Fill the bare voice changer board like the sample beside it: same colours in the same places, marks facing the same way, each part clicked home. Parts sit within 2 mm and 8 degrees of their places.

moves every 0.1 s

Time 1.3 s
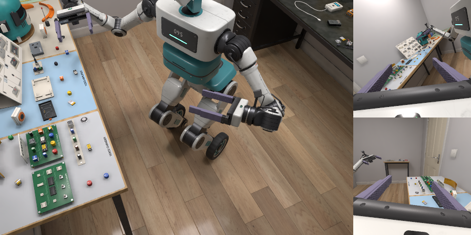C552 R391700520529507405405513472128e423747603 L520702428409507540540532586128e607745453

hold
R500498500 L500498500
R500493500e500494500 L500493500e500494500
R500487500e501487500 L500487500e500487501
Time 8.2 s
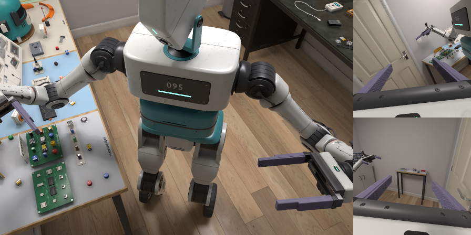C552 R396660351568507427426513433128e388707440 L551662325400507496498532595128e619706386

R500500500 B506500419
L500500500 B506500418
B506500418
B506499419
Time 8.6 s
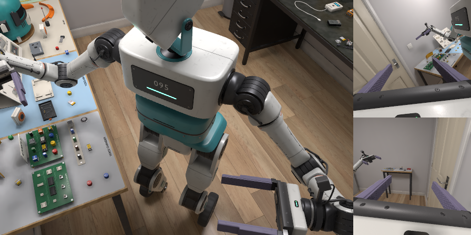C552 R378660379547507412412513454128e392707467 L522662315403507521522532592128e603706356

B506499420
B506500422
B506500424
B506500427
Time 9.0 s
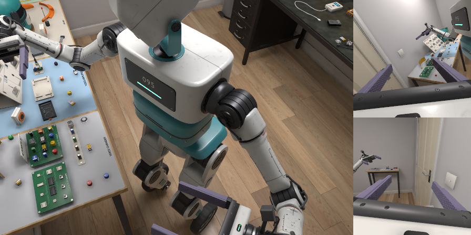C552 R367660410524507403404513477128e403707492 L492662313411507544544532584128e580706333

B505499431
B505499435
B505500439
R500500499 B504500444
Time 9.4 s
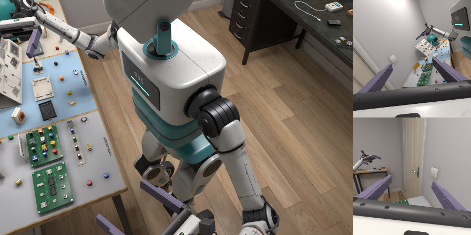C552 R365661437504507400401513497128e416707510 L466662316422507562560532573128e557706318

B503500450
L501500500 B503500456
B503500461
R500500499500499500500 B503500468
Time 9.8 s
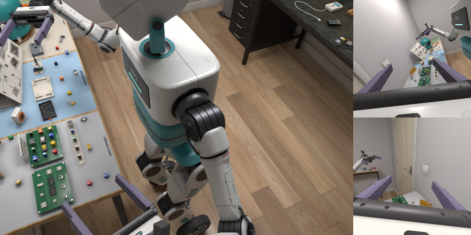C552 R366660455490507401401513511128e428707520 L450662322431507572570532564128e540706311

R500500499 B502500475
B501500481
L501500500 B501500488
R500500499
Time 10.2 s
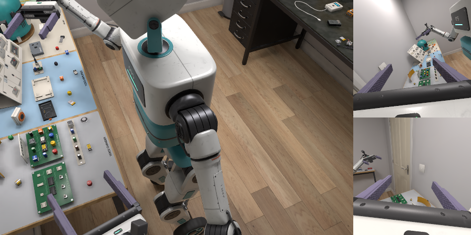C552 R368660463484507401402513516128e433707524 L443662325436507576574532560128e533706309

L501500499
hold
hold
hold
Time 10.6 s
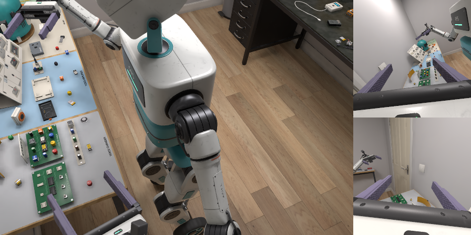C552 R368661463485507401402513516128e433707524 L444662325435507576574532560128e533706309

R505512492506499500460
R510525483513498499460
R512530479516498499460
R513532479517498500500
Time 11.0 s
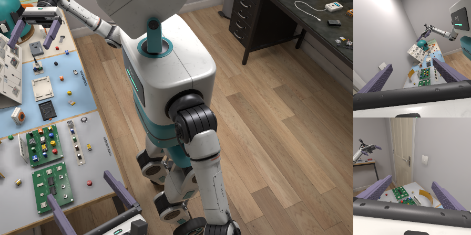C552 R371669457487522403402511516128e434706527 L444662325435507576574532560128e533706309

R514533479518498500500
R514532479518498499460
R514532479517498499460
R515532480517498499460
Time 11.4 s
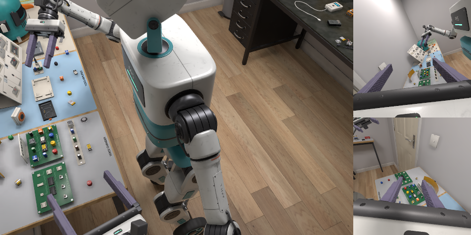C552 R377684447490548413402508516050e434701531 L444662325435507576574532560128e533706309

R516531480517498500477
R517531480517497500500
R517531480517497500500e484481503
R517532482517498500500e481483498
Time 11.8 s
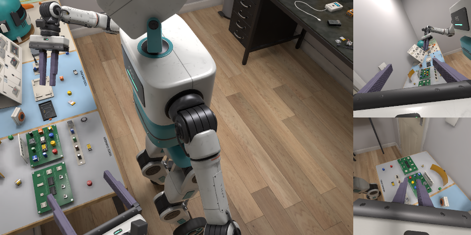C552 R384698438494569428401505514027e429693534 L444662325435507576574532560128e533706309

R515533485517498500500e479488493
R513535487516498500500e477496483
R511537489517498500500
R509538491517498500500
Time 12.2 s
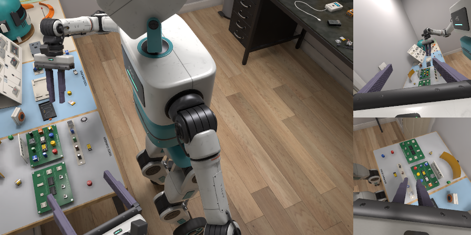C552 R390714432496586449401502512027e419691527 L444662325435507576574532560128e533706309

R507539494515498500500
R505538496513498500500
R503532498508499500500
R501524499
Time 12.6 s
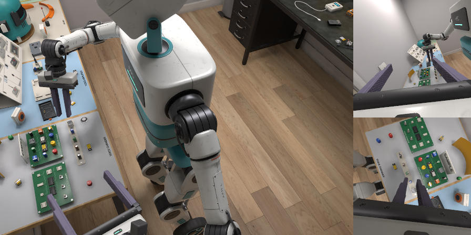C552 R392730430497594466400500509027e415696519 L444663325435507576574532560128e533706309

R501513500
R500504500
hold
hold
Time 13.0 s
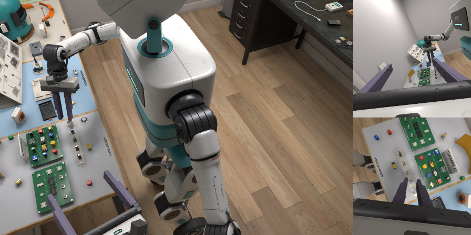C552 R392734429497594466400500509027e416697519 L444662325435507576574532560128e533706309

R500511501
R501523501
R501528500
R501527500
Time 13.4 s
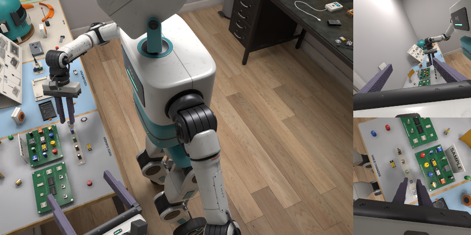C552 R392742430497594466400500509027e419699521 L444662325435507576574532560128e533706309

R501523500
R500518501
R500510500
hold
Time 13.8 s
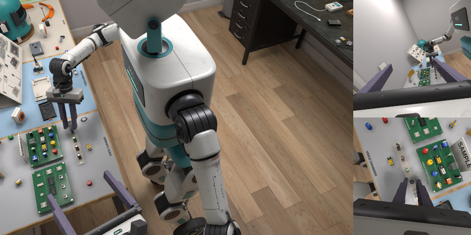C552 R393750430497594466400500509027e421701522 L444662325435507576574532560128e533706309

hold
R500507500
R500514500500502500500
R500514500
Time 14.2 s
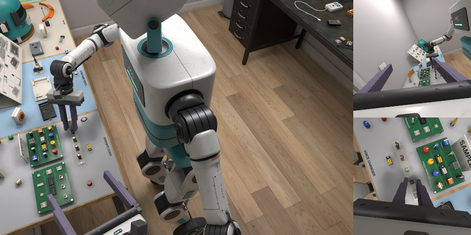C552 R393753430497594466401500511027e422701522 L444662325435507576574532560128e533706309

R500511500
R500507500
hold
hold
